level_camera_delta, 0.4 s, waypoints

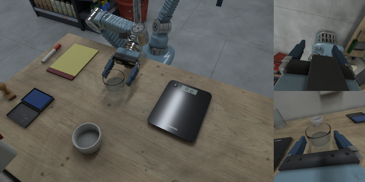R -104 504 467, -42 22 -88, -90 0 43, 94. L 462 530 1078, 0 100 0, -49 0 -87, 94. Camera 1471, -4 78 62, 100 6 0

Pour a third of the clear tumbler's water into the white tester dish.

R486514468500500500500 L500500500
